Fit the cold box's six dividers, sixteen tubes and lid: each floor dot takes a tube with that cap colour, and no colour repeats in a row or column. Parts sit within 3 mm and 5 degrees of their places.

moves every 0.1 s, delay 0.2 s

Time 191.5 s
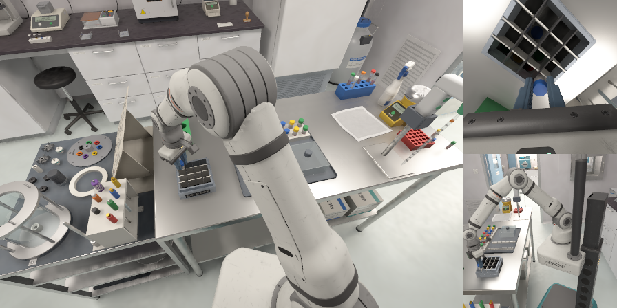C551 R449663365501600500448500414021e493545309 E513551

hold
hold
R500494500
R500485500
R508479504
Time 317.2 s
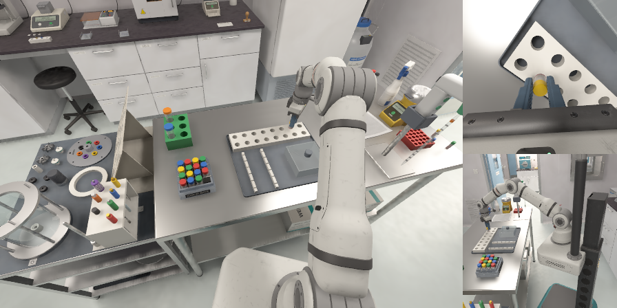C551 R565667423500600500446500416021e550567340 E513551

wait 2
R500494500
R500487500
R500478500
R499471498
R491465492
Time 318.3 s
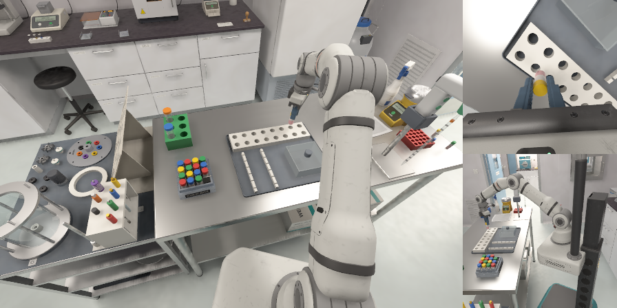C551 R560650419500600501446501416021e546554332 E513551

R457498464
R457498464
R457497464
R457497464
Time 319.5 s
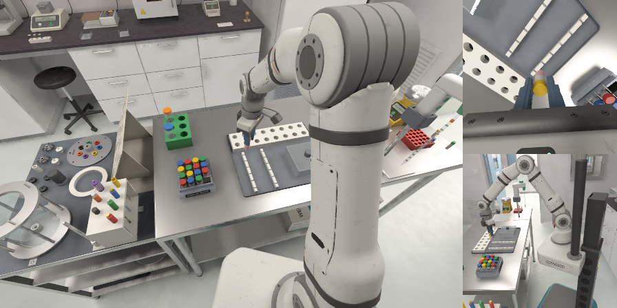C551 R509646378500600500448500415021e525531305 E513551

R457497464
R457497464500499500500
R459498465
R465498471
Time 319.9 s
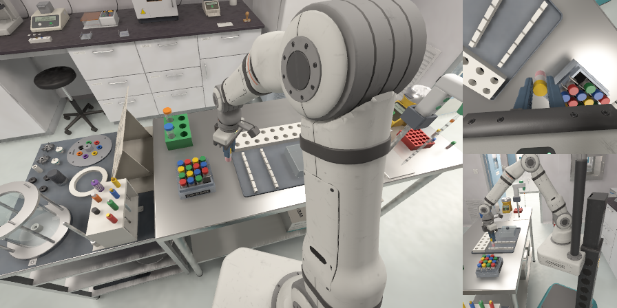C551 R491645363501600500448500415021e518528297 E513551

R474498478499500501500
R484499486
R492500493
R496500498
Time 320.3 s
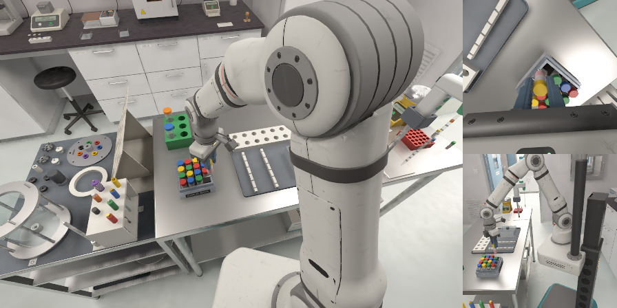C551 R475645351501600500448500414021e513526290 E513551

R499500500
hold
hold
R501507500
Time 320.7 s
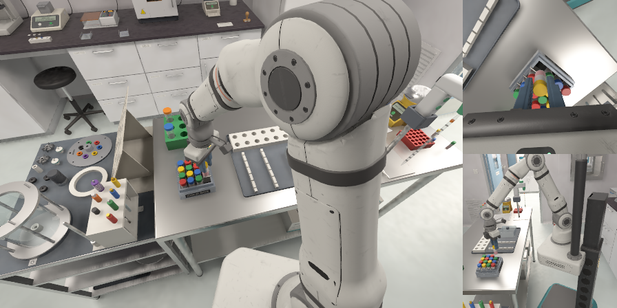C551 R474645350500600499448499414021e513526290 E513551

R501516499501499499500
R500522500
R500523500
R500525500
R501525500
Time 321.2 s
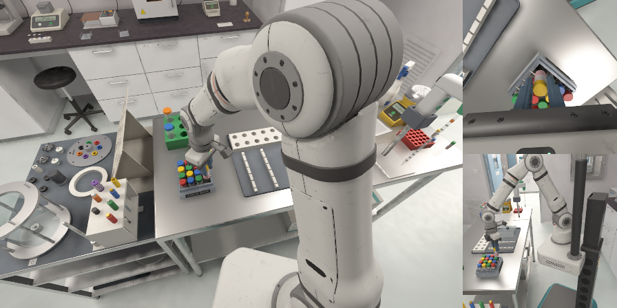C551 R474650349501600500449501414021e511528293 E513551

R500521500
R500515500
R500510500
R500506500
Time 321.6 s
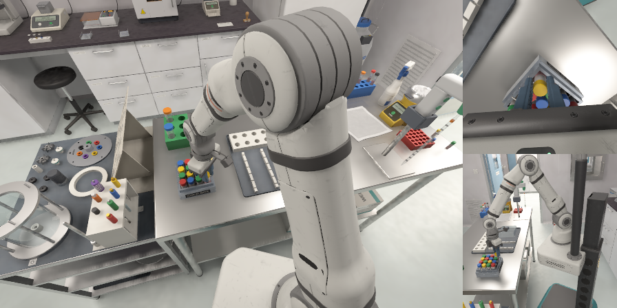C551 R474661349501600500449501414021e507532299 E513551

hold
hold
R500501500500500500510
R500501500500500500507
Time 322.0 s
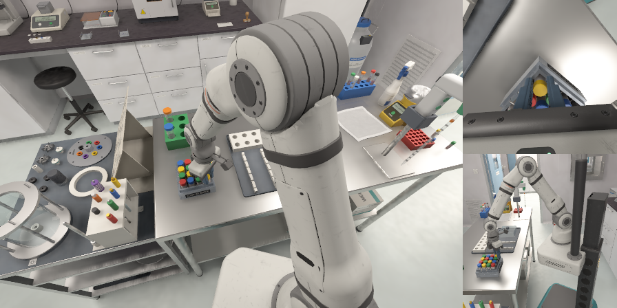C551 R474663350501600500449501414021e506532299 E513551

hold
hold
R500498500
R500490500
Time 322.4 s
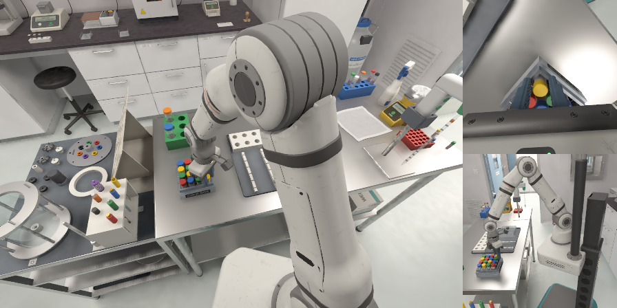C551 R474663350501600500449501414028e506533300 E513551

R503481501500501500500
R516478505500504500500
R532482510500508500516
R546490515500511500500
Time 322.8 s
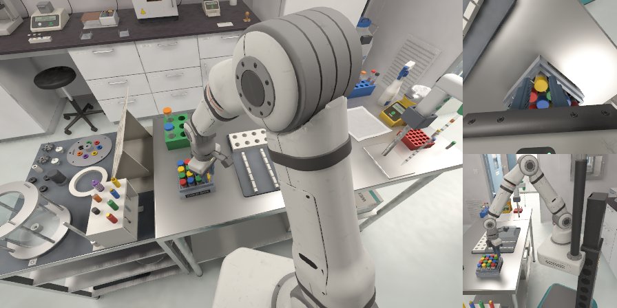C551 R475658350501600500448501414028e508531298 E513551

R553497516500513500500
R555500517500514500500
R555500517500514500500
R556500517500514500500
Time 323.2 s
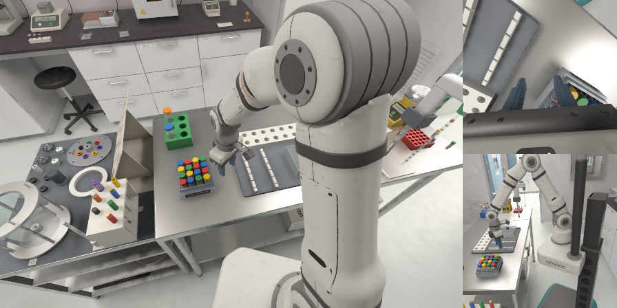C551 R496655356500600500433500426044e520528297 E513551

R556501517500514499500
R555501518500514499500
R555500518500513499500
R555500517500513500500
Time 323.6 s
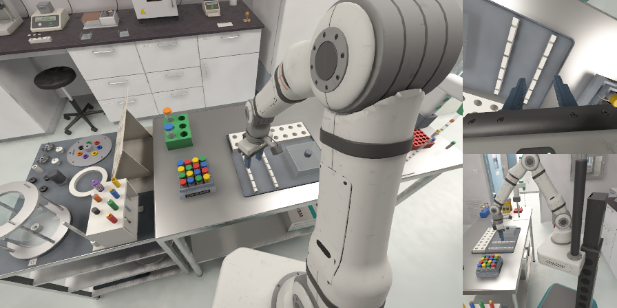C551 R517655362500600500421500438044e527528299 E513551

R555500517500514500500
R555501517500514499500
R556500518501514499500
R555500517500513500500
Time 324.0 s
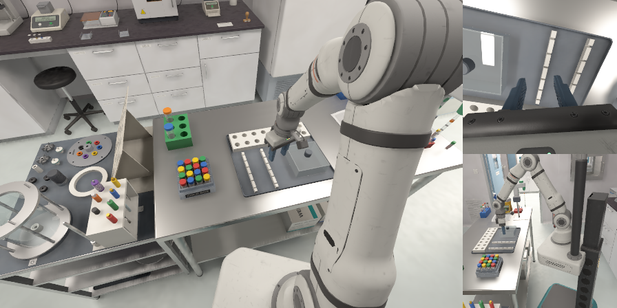C551 R542655370500600499410500457044e539530304 E513551

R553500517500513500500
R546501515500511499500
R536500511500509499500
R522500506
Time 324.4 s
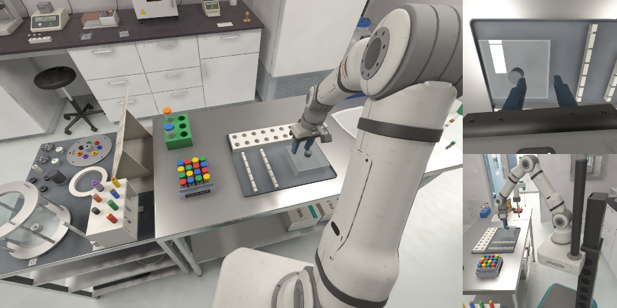C551 R564655376500600499404499474044e548533309 E513551

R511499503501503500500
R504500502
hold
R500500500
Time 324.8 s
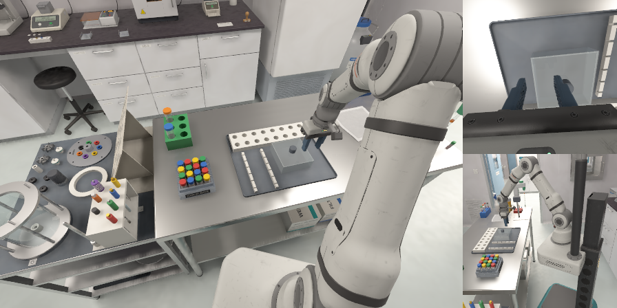C551 R570655378500600500402500479044e552535310 E513551

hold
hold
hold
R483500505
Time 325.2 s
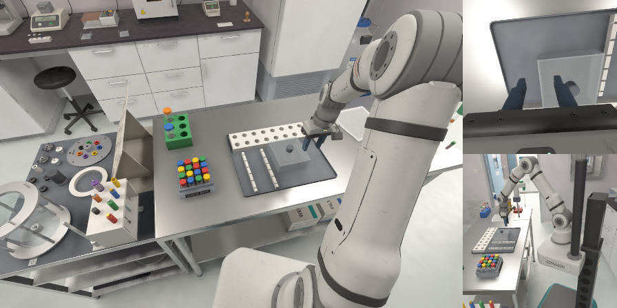C551 R570655378500600500402500479044e552535310 E513551

R467499511499499499500
R460499513
R464499512500499500500
R476499508
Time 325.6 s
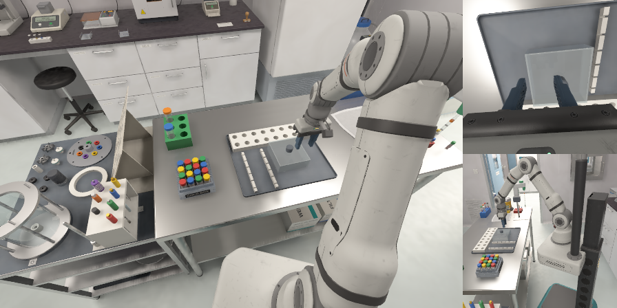C551 R562655381501600499402501478044e549535311 E513551

R487499504
R495500502
hold
hold
